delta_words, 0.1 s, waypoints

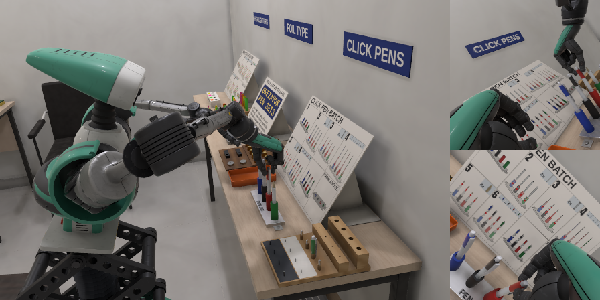R 87 501 987, 3 100 0, 94 -3 33, 1, tips 15 34 125, 16 58 126, 6 44 74, -10 41 66, -21 39 60. L 7 507 1245, 51 74 -44, -63 67 39, 8, tips 15 -35 125, 21 -58 125, 4 -59 126, -12 -59 122, -28 -61 110. Base. Camera 1446, -3 40 92, 100 8 0

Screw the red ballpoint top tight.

R down 2 tipaway 0 close 1t500505497i500494497m500500499r500500498l500500498 L right 0 tipaway 0t500500500i500501501m500500500r500500500l500500500 B500500500
